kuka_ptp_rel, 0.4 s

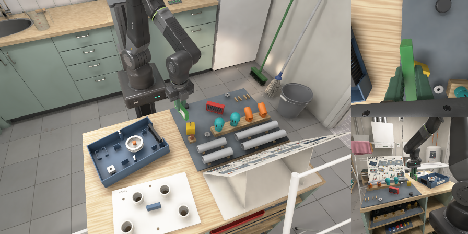R joints -23 25 98 0 57 14, 464 101 136, 0 1 -100, -14 99 1, 15. Torso joints 467. Base. Camera 1084 -108 800, -64 19 -74, 33 94 -5

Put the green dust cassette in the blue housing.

PTP_REL {A1 13.70, A2 0.45, A3 -1.02, A4 0.17, A5 0.47, A6 -16.43}
GRIP(0.0)
